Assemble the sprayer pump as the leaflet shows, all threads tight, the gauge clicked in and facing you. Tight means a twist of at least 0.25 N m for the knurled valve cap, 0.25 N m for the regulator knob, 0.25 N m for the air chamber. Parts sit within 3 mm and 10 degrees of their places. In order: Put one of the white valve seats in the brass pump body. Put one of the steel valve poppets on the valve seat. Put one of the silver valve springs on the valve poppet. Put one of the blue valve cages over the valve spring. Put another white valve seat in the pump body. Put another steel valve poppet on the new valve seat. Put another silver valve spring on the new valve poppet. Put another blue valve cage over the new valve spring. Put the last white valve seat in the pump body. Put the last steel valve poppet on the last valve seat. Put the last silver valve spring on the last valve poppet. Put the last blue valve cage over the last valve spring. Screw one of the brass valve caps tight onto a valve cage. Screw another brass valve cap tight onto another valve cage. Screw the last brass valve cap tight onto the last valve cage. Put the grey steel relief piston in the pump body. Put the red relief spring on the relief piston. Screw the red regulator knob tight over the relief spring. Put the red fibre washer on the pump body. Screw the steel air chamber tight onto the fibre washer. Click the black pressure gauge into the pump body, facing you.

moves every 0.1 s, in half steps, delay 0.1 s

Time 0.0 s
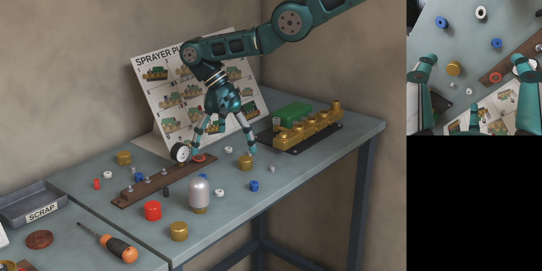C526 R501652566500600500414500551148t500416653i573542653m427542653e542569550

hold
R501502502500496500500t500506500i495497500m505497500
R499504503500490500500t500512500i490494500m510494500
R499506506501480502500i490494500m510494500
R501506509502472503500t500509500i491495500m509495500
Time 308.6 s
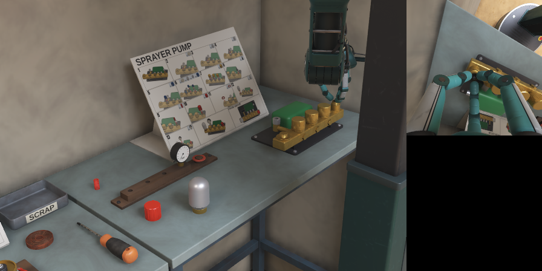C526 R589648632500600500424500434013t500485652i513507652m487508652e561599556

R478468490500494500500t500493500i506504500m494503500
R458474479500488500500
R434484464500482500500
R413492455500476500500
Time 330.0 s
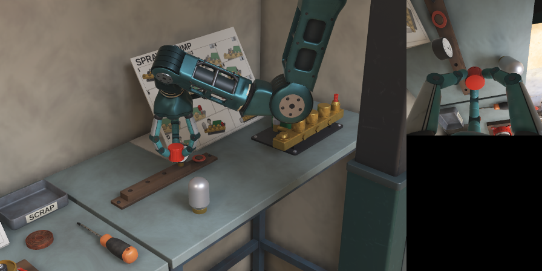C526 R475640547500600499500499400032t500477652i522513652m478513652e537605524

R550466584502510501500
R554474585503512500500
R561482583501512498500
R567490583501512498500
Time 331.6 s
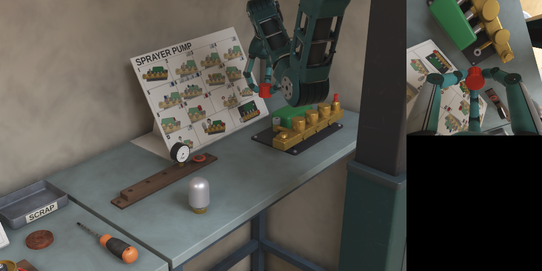C526 R539632614500600499467499406032t500477652i522513652m478513652e548604541

R602500539501508498500
R603500537501508498500
R605500536501510498500
R605500536501510498500i482491492m518491492
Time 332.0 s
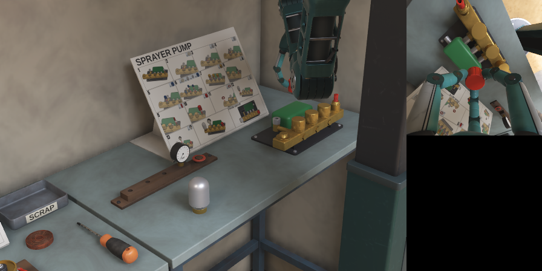C526 R562632623500600499460499408032t500477652i522513652m478513652e554602548

R602500536501510498500i482491492m518491492
R599502537500508500500i482491492m518491492
R581508530500506500500i482491492m518491492
R555514518501506498500i482491492m518491492
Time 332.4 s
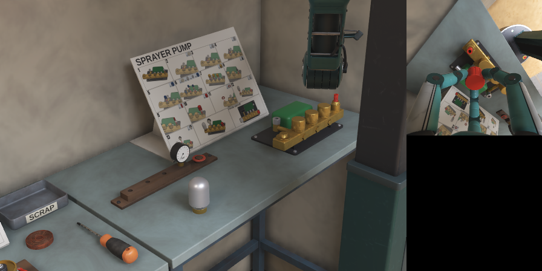C526 R584633630499600499454499411032t500477652i522513652m478513652e562599556

R526514509i482491492m518491492
R509506502i482491492m518491492
Ri482491492m518491492
R498500499i482491492m518491492
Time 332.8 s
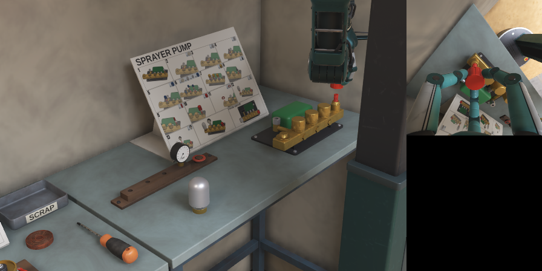C526 R589635632500600500453500412032t500477652i522513652m478513652e563598557

Ri482491492m518492492
R500508500i482491492m518492492
R500524500i482491492m518492492
R498538499i482491492m518492492
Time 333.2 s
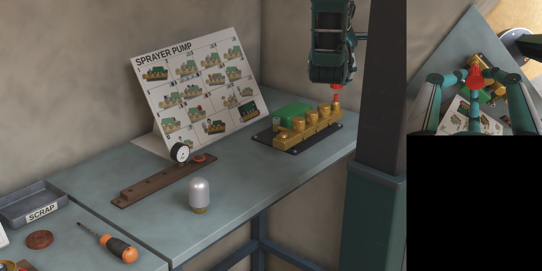C526 R589637632500600500453500412032t500477652i522513652m478513652e563599556

R498542499i482491492m518492492
R500536500i482491492m518492492
R500524500i482491492m518492492
R500514500i482491492m518492492
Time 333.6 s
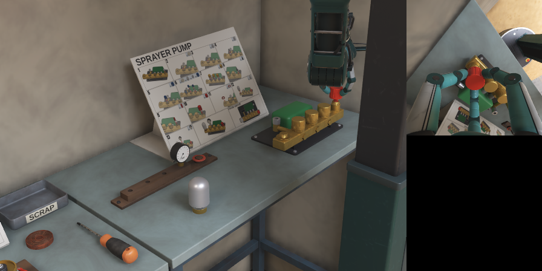C526 R589645632500600499453500412032t500477652i522513652m478513652e563599554

R500510500t500512495i482491492m518492492
R500508500i482491491m518492491
R498508499502500501500i482491491m518492491
R498506499i482491492m518492492
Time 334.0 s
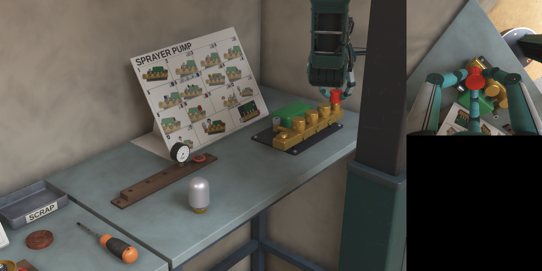C526 R589647632500600500453500412032t500477652i522513652m479512652e563600554

Ri482491492m518492492
Ri482491492m518492492
Ri482491492m518492492
Ri482491492m518492492
R498506499500524500500i482491492m518492492
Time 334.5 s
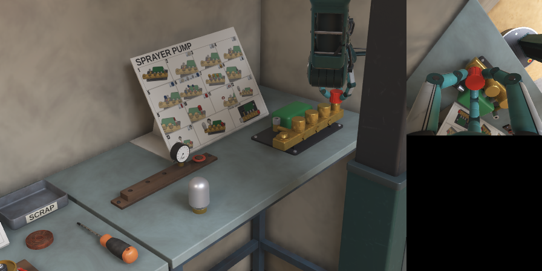C526 R589647632500600501453500412032t500477652i522513652m479512652e563600554

R498506499499568502500i482491492m518492492
R498506499497600500500i483491492m518492492
R498506499497614500500t500513495i483491492m518492492
R498506499500618500500i482491492m518492492
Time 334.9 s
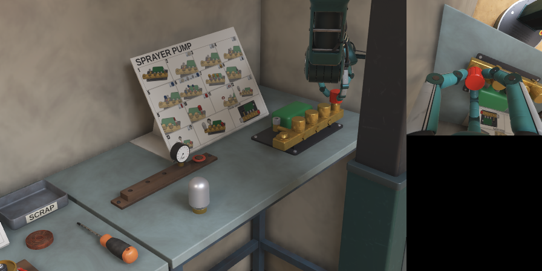C526 R590647632499600500409499459032t500477652i522512652m479512652e561597560

R498506499500618500500i482491492m518492492
R498506499497616500500t500507497i490495496m510496496
R498506499497616500500t500501500i499499500m501499500
R498504499497574500500t500499500i501500500m499500500
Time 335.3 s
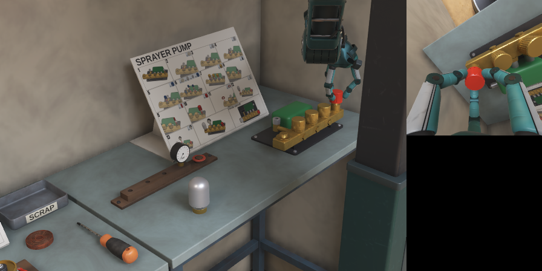C526 R590647632500600501410499543033t500476652i522513652m478513652e562588574

R497500500497482500500t500498500i501501500m499501500
R497498500498412499500t500498500i502501500m499501500
R497494497500388500500t500498500i502501500m498501500
R497494497500384500500
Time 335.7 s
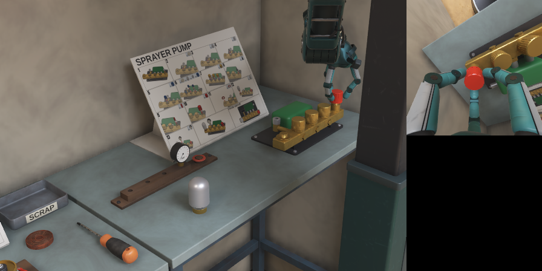C526 R589647632499600500400499501038t500473653i524514652m476514652e561593567

R498496499501384498500t500499499i501500500
R501500498501386498500t500501500i497498501m504498501
R503500500502386501500t500501500
R502500501502406501500t500499500i496498500m504498500
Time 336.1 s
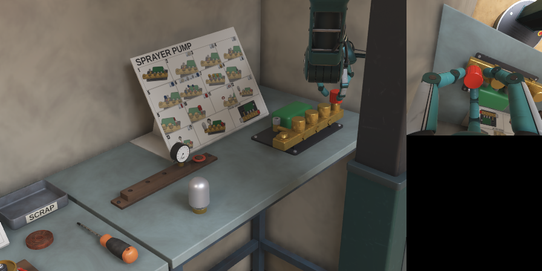C526 R589646632500600499435499424037t500472653i523513653m478513653e562599555

R500500500503452500500t500504499i496498498m504498498
R501500498500510500500t500509497i489494495m510494495
R501500498500566500500t500515495i483490492m516491492
R500500500500602500500t500513495i485491493m515492493
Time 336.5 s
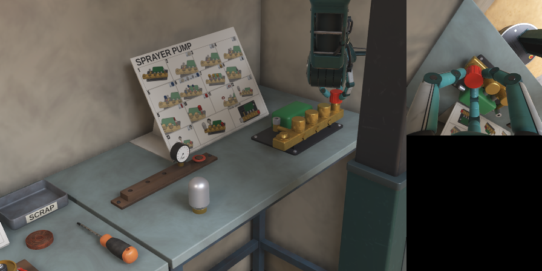C526 R589646632499600500434500425033t500474652i521512652m480512652e562599555

R500500500500614500500t500513495m515491492
R500500500498616499500t500514495i484491492m516491492
R500500500498616499500
R501500498500616500500t500508497i491495496m509495496
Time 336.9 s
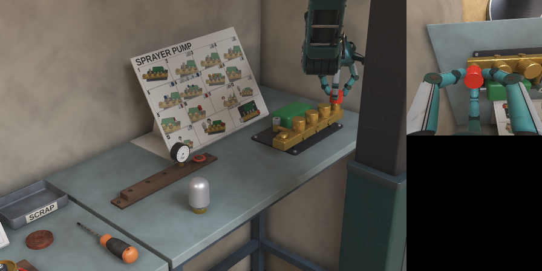C526 R589647632500600500400500501032t500474652i521512652m480512652e561593567

R501500498499616502500t500501500i499500500m501499500
R500498497497572500500t500499500i501500500m499500500
R500498497498480499500t500498500i501501500m499501500
R500500497500410500500t500498500i502501500m499501500
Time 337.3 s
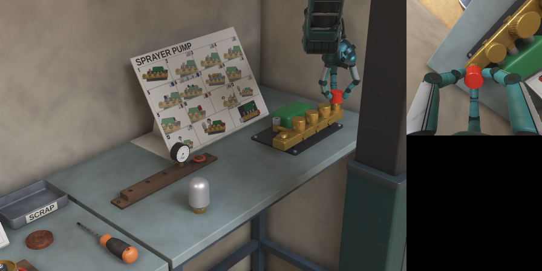C526 R589647632500600500409500542036t500472652i523513652m478513652e562588574

R500500497500386500500t500498500
R498498499500384500500
R500498500502384501500t500500499m500500499
R502500501503382500500t500505500i497498500m501500500
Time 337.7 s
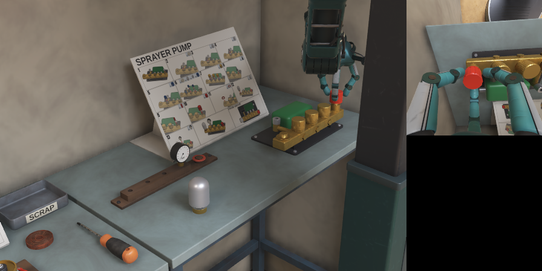C526 R589647631499600499409499459039t500470652i524514652m477513652e561597561

R502500501503382500500t500505500
R500498503503406500500t500501500i498499499m502499499
R500498503504452501500t500505497i492496496m509495496
R499498502503508500500t500510495i486492493m516491493
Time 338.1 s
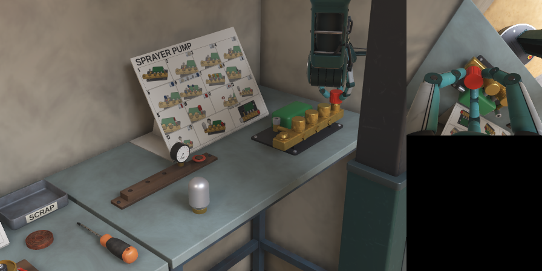C526 R589647631500600499452499412035t500472652i521512652m478513652e562600554

R499498502500566500500m514492494
R499498502500602500500
R499498502501614498500t500511495i487492493m514492493
R499498502501616498500t500512496i486492493m515491493
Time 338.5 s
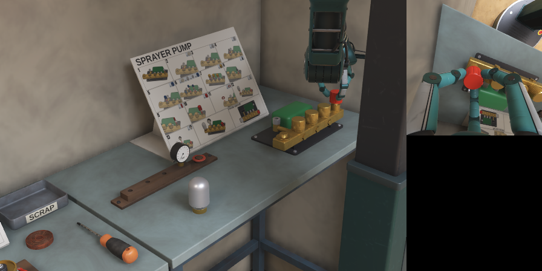C526 R589647631499600500409499459032t500473651i520512651m479512651e561597560

R502498501500616500500
R502498501500616500500
R502498501498616499500
R501496498498594499500
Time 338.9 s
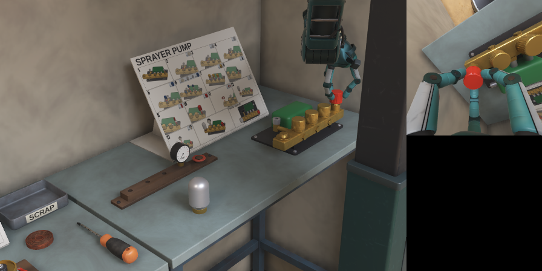C526 R589647632500600501410499544032t500474652i520512651m479512652e562588574

R501496498498548499500
hold
hold
Rt500509496i489493495m512492494
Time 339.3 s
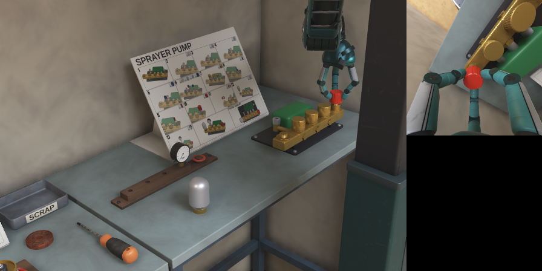C526 R589647632501600500422501562032t500474652i520512651m479512652e563585578

R501498498499490502500t500503499i496497498m505497498
R501498498500450503500t500499500i501500500m499500500
R501498498502408501500t500499500
R500498497501388498500t500498500i501501500m498501500
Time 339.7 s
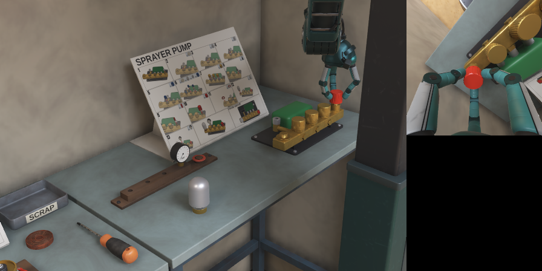C526 R589647632499600500405499531036t500472652i522513652m478513652e562589572

R500500497501384498500
R500500500500384500500
R502500501500384500500t500502500i499500501m502499500
R500500500502384501500t500504500
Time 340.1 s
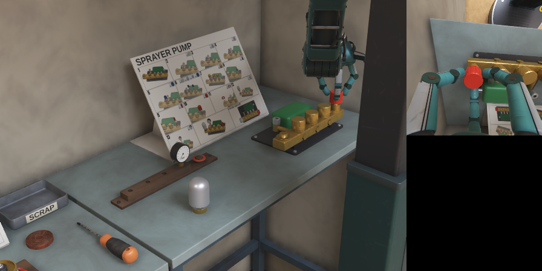C526 R589646632500600499415499447038t500471652i522513652m477513652e561598559

R500500500503392500500i498499501m502499501
R502500501503434500500t500501500i497498499m502499500
R500500500502486501500t500506497i490494495m509495496
R498502499502544501500t500511495i483491491m516491491
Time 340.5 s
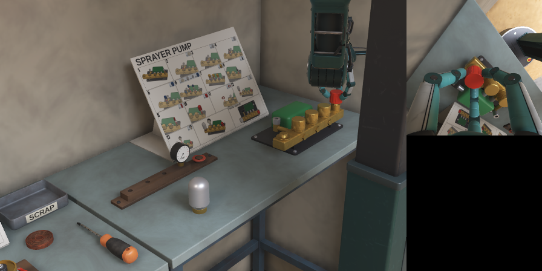C526 R589646632500600500450500413035t500473652i522512652m478513652e562600554

R498502499500590500500t500512495i482490491m517490491
R500500500500612500500
R500498500500616500500i484491492
R500498500498616499500
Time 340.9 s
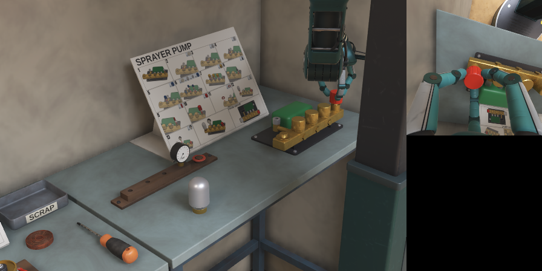C526 R589647632499600501404499471032t500474651i520512651m479512651e561596562

R500500500498616499500t500509497i488493495m512493495
R500500500500616500500t500503499i496498498m504498498
R500498500500600500500t500499500i501500500m499500500
R500498500497520500500t500499500
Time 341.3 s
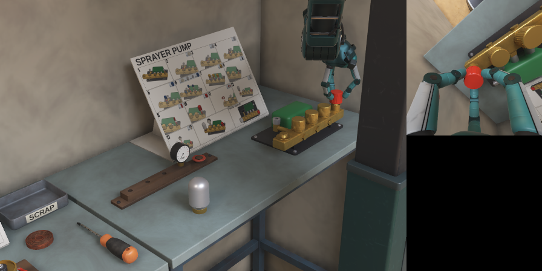C526 R589647632500600501414500552034t500473652i521512652m478513652e562587575

R500500500499432502500t500498500i501501500m499501500
R500500497500390500500
R500498497501384498500
R498498499501384498500
